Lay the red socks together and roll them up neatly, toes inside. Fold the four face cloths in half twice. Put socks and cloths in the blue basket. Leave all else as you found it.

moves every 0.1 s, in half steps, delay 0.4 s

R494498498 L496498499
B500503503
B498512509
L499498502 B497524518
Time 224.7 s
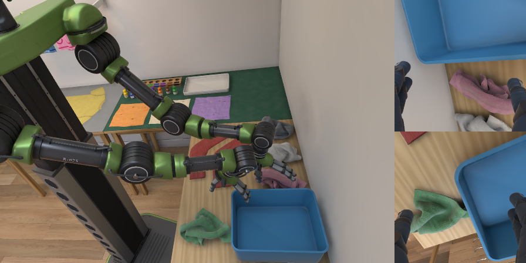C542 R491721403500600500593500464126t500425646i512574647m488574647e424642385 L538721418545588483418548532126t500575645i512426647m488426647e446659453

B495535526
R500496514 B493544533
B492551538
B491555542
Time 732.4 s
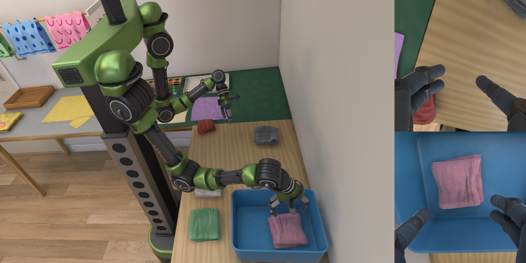C542 R543725383500600500400500501080t500451646i512548647m488549647e451702415 L497737538502600493526493404042t500530645i512471647m488471647e413706532

R496492597502462501500
R497496598502462501500t500504500i500497500m500497500
R496498600500464500500t500501500i500499500m500499500
R498500604500464500500
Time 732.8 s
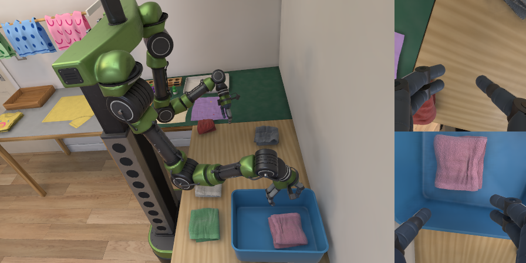C542 R542723397500600499402500481080t500451646i512548647m488548647e449703418 L497737538502600493526493404042t500530645i512471647m488471647e413706532

R499502609500464500500
R502506613503464500500
R501510618503464500500
R501514620502464501500
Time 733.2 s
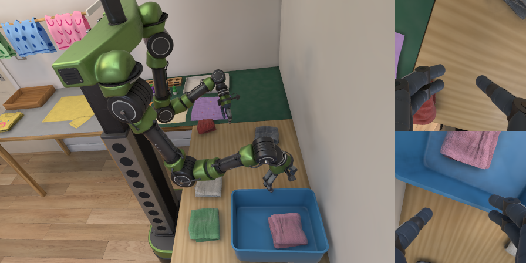C542 R541723417500600499410500457077t500453646i512546647m488547647e448703423 L497737538502600493526493404042t500530645i512471647m488471647e413706532

R500516622500464500500
R501518625500464500500
R504520624501464498500
R504524624503464500500
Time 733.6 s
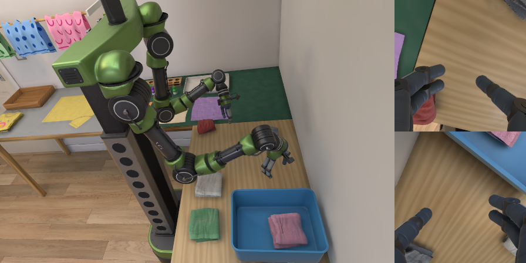C542 R542724435500600499420500440077t500452646i512546647m488547647e449703426 L497737538502600493526493404042t500530645i512471647m488471647e413706532

R503526622503464500500t500501500i500499500m500499500
R504524617502464501500
R504524613500464500500
R507524612500468500500
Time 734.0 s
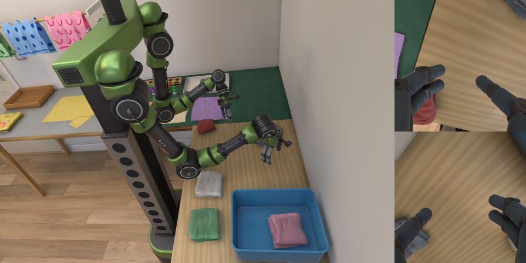C542 R543728456500600499435499424077t500452646i512546647m488547647e451703431 L497737538502600493526493404042t500530645i512471647m488471647e413706532

R506526614501472498500t500501500i500499500m500499500
R508528618503474500500i500499500
R507532619503476500500i500501500
R507534619503476500500i500501500
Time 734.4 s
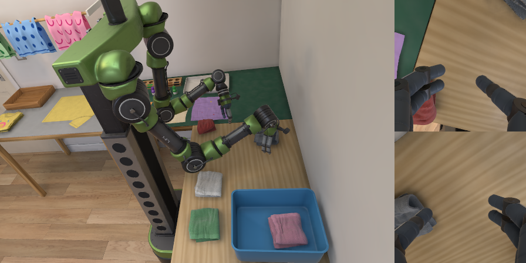C542 R544732477500600499453499412076t500453646i512546647m488546647e455700437 L497737538502600493526493404042t500530645i512471647m488471647e413706532

R506536614501476498500i500499500
R506534604501476498500i500499500
R504534593501476498500
R503532573501476498500
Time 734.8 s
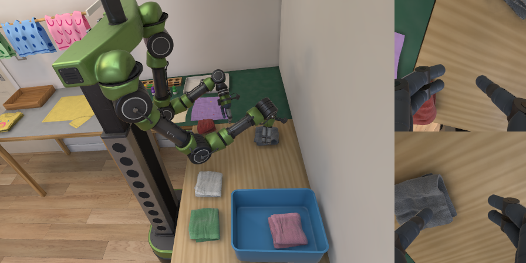C542 R545738498500600499467499405075t500453646i512545647m488546647e461697445 L497737538502600493526493404042t500530645i512471647m488471647e413706532

R501532554500478500500
R500530534502484501500
R500528522
R499528512501496498500
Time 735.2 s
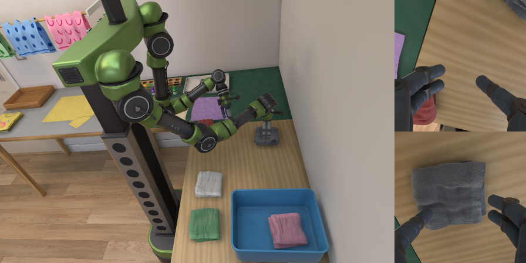C542 R547744516500600499482499402075t500453646i512545647m488546647e468690455 L497737538502600493526493404042t500530645i512471647m488471647e412706532

R499526509501498498500
R498526506
R498524506
R499524504500498500500
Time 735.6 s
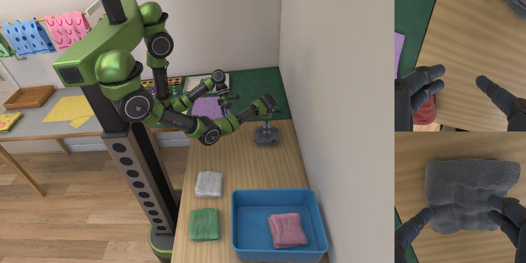C542 R547750523500600499491499400075t500453646i512545647m488546647e472685460 L497737538502600493526493404042t500530645i512471647m488471647e412706532

R499522502
R498516499
hold
hold
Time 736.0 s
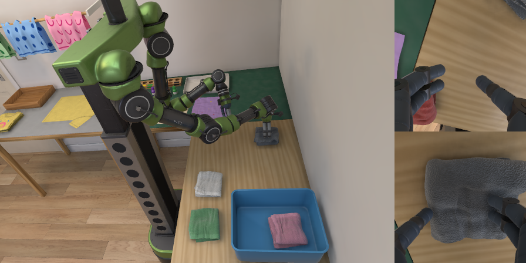C542 R547755524500600499492499400075t500453646i512545647m488546647e474684461 L497737538502600493526493404042t500530645i512471647m488471647e412706532

R498500499
hold
hold
Rt500505500i500496500m500496500 L498498499
R498502499t500510499i500492500m500492500
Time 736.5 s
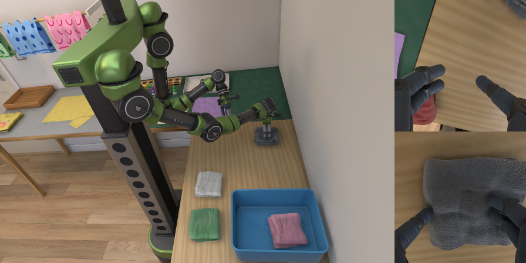C542 R547757524500600499492499400075t500453646i512545647m488546647e475683462 L497737538502600493526493404042t500530645i512471647m488471647e412706532

Rt500512499i500490500m500490500
Rt500511499i500489500m500489500
hold
Rt500503500
Rt500497501i500499500m500499500
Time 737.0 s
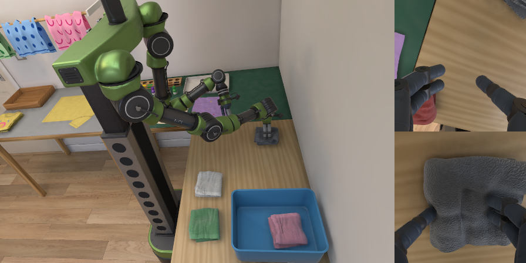C542 R547758524500600499492499400065t500460645i512542646m488542646e475683462 L497737538502600493526493404042t500530645i512471647m488471647e413706532

Rt500493501i500504500m500504500
Rt500492501i500505500m500505500
Rt500494500i500505500m500505500
Ri500505500m500505500
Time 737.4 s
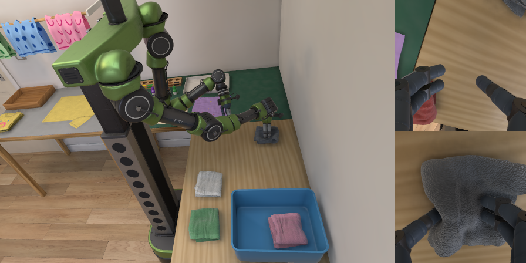C542 R548758524500600499492499400051t500467645i512535646m488535646e475682462 L497737538502600493526493404042t500530645i512471647m488471647e413706532

hold
Ri500504501m500504501
Rt500503500i500498501m500498501
Rt500508499i500494500m500494500
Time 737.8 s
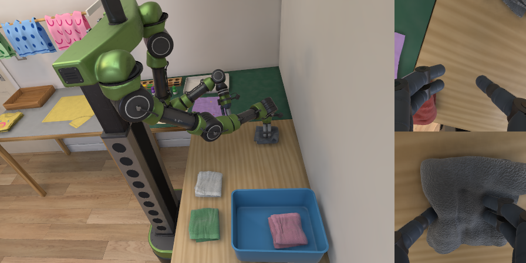C542 R548758525500600499492499400062t500459646i512538646m488538646e475682462 L497737539502600493526493404042t500530645i512471647m488471647e413706532

Rt500512498i500490499m500490499
Rt500510499i500490499m500490499
Rt500508499i500491499m500491499
Rt500504500
R497500498t500501500i500496500m500496500
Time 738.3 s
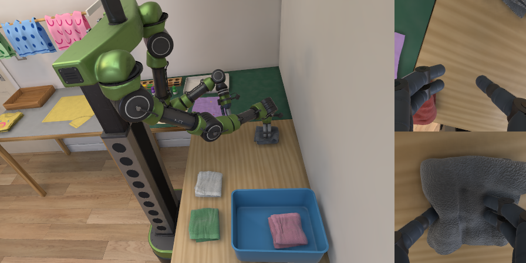C542 R548758524500600499492499400058t500463645i512538647m488538647e475682462 L497737538502600493526493404042t500530645i512471647m488471647e413706532

Rt500497501i500500501m500500501
Rt500494501i500504501m500504501
Rt500493501i500505501m500505501
Ri500505501m500505501
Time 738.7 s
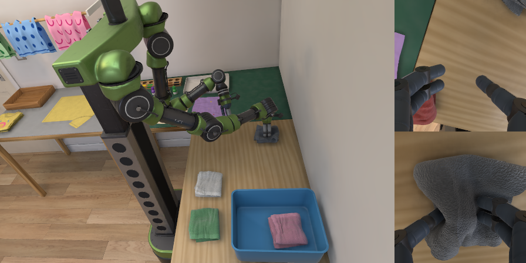C542 R548758524500600499492499400040t500472644i512530646m488529646e475682462 L497737538502600493526493404042t500530645i512471647m488471647e413706532

Ri500505501m500505501
Rm500505500
Ri500504500
Rt500502500i500499500m500498500
R498502496t500507499i500494499m500494499
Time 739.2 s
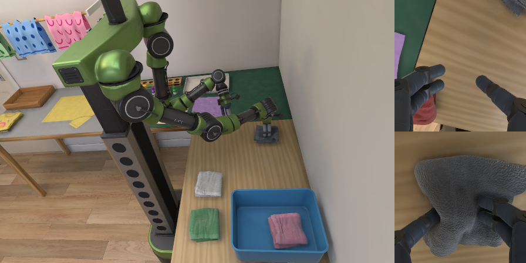C542 R547758525500600499492499400050t500465645i512532646m488532646e475683462 L497737539502600493526493404042t500530645i512471647m488471647e413706532

Rt500511498i500491499m500490499
Rt500510498i500490499m500490499
Rt500509498i500491499m500491499
Rt500504500m500494500
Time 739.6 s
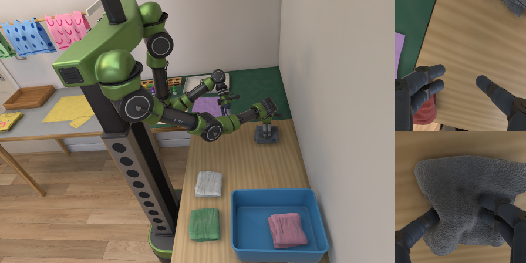C542 R547758525500600499492499400051t500465645i512534646m488534646e475683462 L497737538502600493526493404042t500530645i512471647m488471647e413706532

Ri500497500m500497500
Rt500497502i500501501m500501501
Rt500494502i500504501m500504501
Rt500494501i500504501m500505501
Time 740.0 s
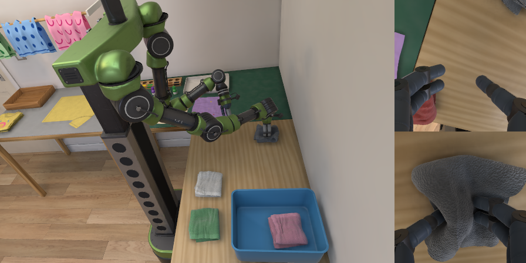C542 R547758524500600499492499400031t500477643i512525645m488525645e475683462 L497737538502600493526493404042t500530645i512471647m488471647e413706532

Ri500505501m500505501
Rt500498500m500505501
Rt500503499i500499500m500499500
Rt500508499i500495500m500495500
Rt500511498i500492499m500492499
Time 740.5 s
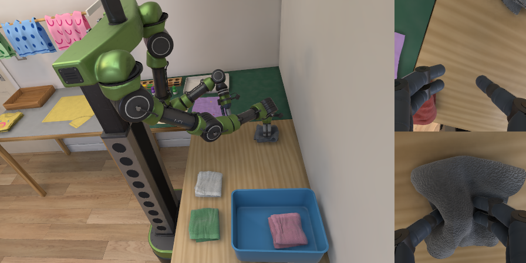C542 R548758524500600499492499400036t500472645i512526646m488526646e475682462 L497737538502600493526493404042t500530645i512471647m488471647e413706532

Rt500509498
Rt500508498i500492498m500492498
Rt500503499i500495499m500495499
hold
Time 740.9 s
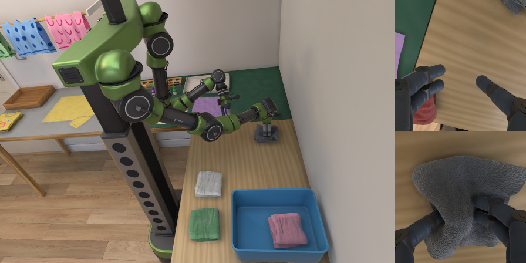C542 R548758524500600499492499400033t500475644i512525646m488525646e475682462 L497737538502600493526493404042t500530645i512471647m488471647e413706532

Rt500500501i500498500m500498500
Rt500503500i500496500m500496500
Rt500505499i500495499m500494499
Rt500506499i500494499
Rt500506499i500494499m500494499
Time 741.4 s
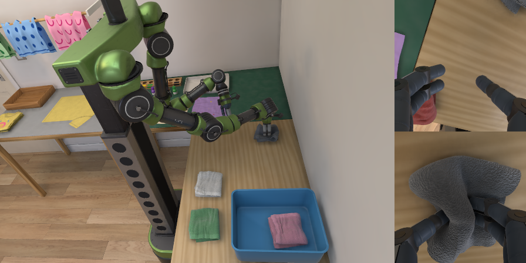C542 R548758524500600499492499400021t500481643i512520645m488520645e475683462 L497737538502600493526493404042t500530645i512471647m488471647e413706532

R497498498i500494499m500494499
R497494498t500505499i500494499m500493499
R497490498m500494499
R497484498t500503499i500496499m500496499
R497478498t500501500i500498500
R497472493501502498500t500500501i500499500m500498500
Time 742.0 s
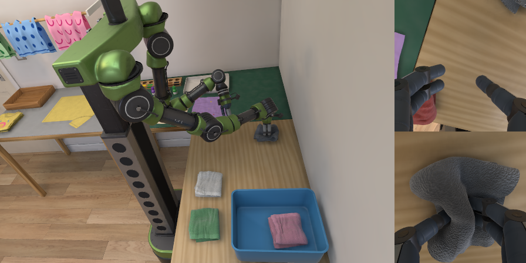C542 R548758524500600499492499400016t500485643i512517645m488518646e475683462 L497737538502600493526493404042t500530645i512471647m488471647e413706532

R496468488500504500500t500499501i500499500m500499500
R495464482500504500500i500499500
R494460477500504500500m500499500
R493456468500504500500
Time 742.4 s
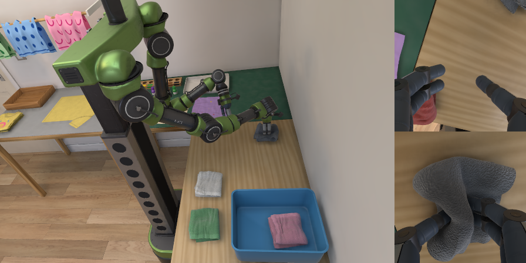C542 R547755524500600499492499400015t500484644i512516646m488516646e474683461 L497737538502600493526493404042t500530645i512471647m488471647e413706532

R492452463500506500500t500500501i500499500
R491446457m500499500
R490442452500504500500
R491438447500504500500t500501499
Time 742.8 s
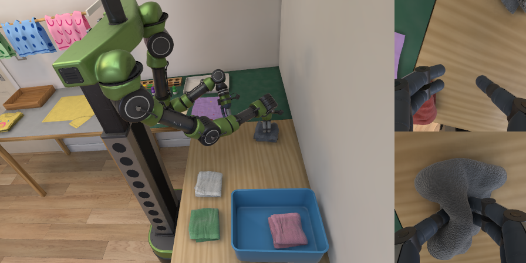C542 R547750522500600500490500401018t500482645i512517646m488517646e472686459 L497737538502600493526493404042t500530645i512471647m488471647e413706532

R490448454t500502499m500498500
R493468471
R496486488499502502500
hold
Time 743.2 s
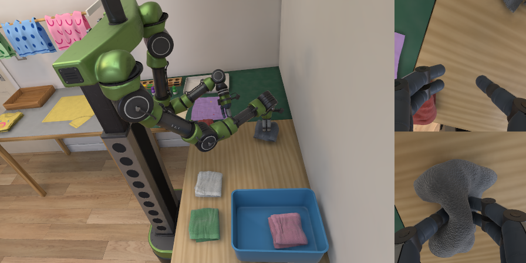C542 R546741515500600500487500401019t500481646i512517647m488517647e468690455 L497737538502600493526493404042t500530645i512471647m488471647e413706532

hold
R498498499
hold
hold
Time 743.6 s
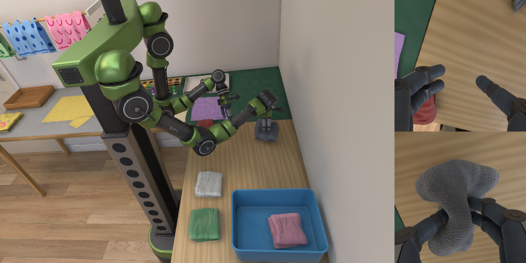C542 R545734509500600500486500401018t500482646i512517647m488517647e467692452 L497737538502600493526493404042t500530645i512471647m488471647e413706532

hold
hold
hold
hold
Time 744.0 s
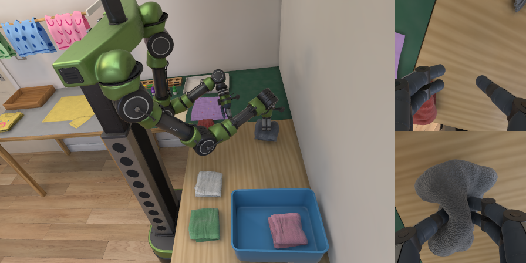C542 R545734509500600499485499401018t500482646i512517647m488517647e467692452 L497737538502600493526493404042t500530645i512471647m488471647e413706532

hold
R493492478501508498500
R490484459501516498500
R486480439500524500500
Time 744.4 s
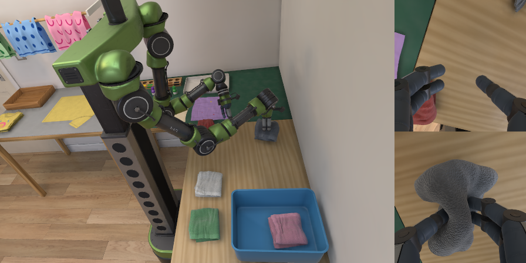C542 R545734509500600499485499401018t500482646i512517647m488517647e467692452 L497737538502600493526493404042t500530645i512471647m488471647e413706532

R483476430500530500500
R482474421500534500500
R481472416500536500500
R481470411500536500500
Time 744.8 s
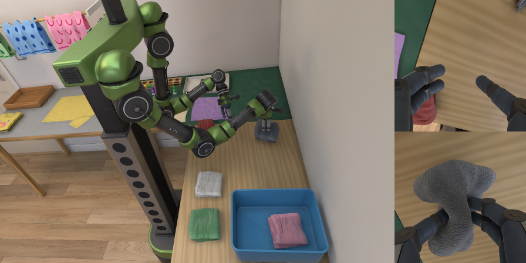C542 R544733505500600500480500402018t500482646i512517647m488517647e465693450 L497737539502600493526493404042t500530645i512471647m488471647e413706532

R481470409500538500500
R481470409500538500500
R479470407499540502500
R481470409499538502500
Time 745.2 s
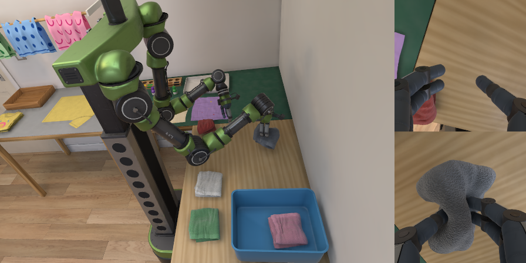C542 R541728492500600500460500408018t500482646i512517647m488517647e459698444 L497737538502600493526493404042t500530645i512471647m488471647e413706532

R481470411500538500500
R482472417498536499500
R483474423498534499500
R483476430499530502500
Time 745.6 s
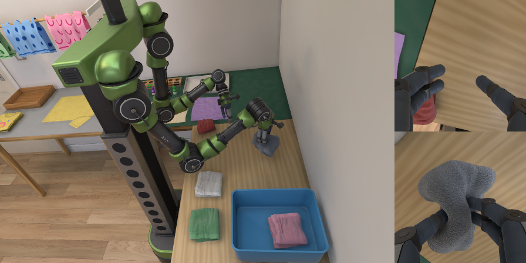C542 R538723476500600500440500420018t500482646i512517647m488517647e453701438 L497737538502600493526493404042t500530645i512471647m488471647e413706532

R486480439499524502500
R491486460500516500500
hold
hold
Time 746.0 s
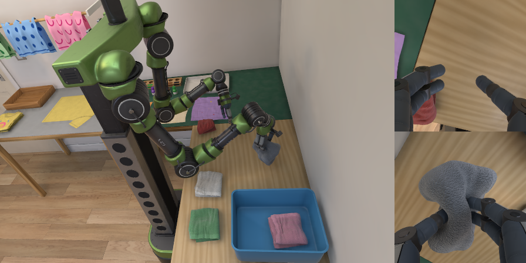C542 R536719461501600500424501435018t500482646i512517647m488517647e448703434 L497737538502600493526493404042t500530645i512471647m488471647e413706532

hold
R497498500
hold
hold
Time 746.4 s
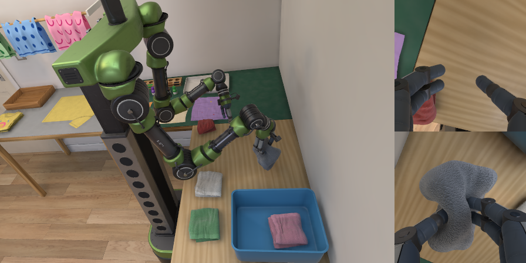C542 R534717455500600500419500442018t500482646i512517647m488517647e446704432 L497737538502600493526493404042t500530645i512471647m488471647e413706532

hold
hold
hold
hold
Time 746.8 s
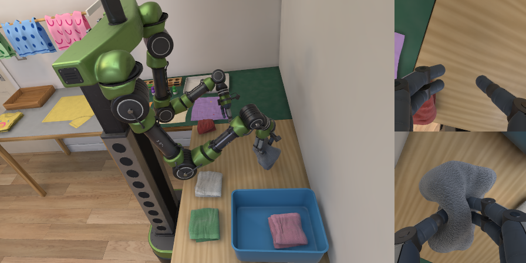C542 R534716455500600500419500442018t500482646i512517647m488517647e446704432 L497737538502600493526493404042t500530645i512471647m488471647e413706532

hold
hold
hold
hold
